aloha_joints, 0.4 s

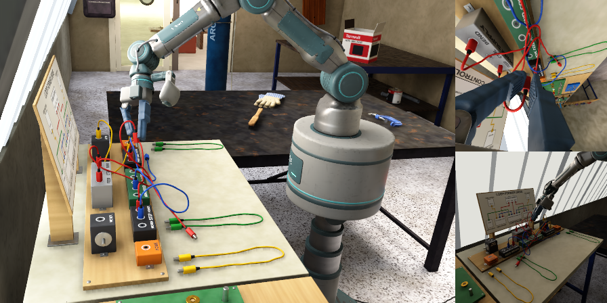R joints -2 46 81 -133 -60 91, 685 178 190, 3 64 -77, -90 35 26, 11. Torso joints 250. Base. Camera 630 1396 655, -15 -91 -38, -99 13 7
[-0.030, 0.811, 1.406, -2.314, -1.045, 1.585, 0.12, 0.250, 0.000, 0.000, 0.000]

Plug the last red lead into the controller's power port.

[-0.086, 0.872, 1.303, -2.578, -1.023, 1.472, 0.00, 0.250, 0.000, 0.000, 0.000]
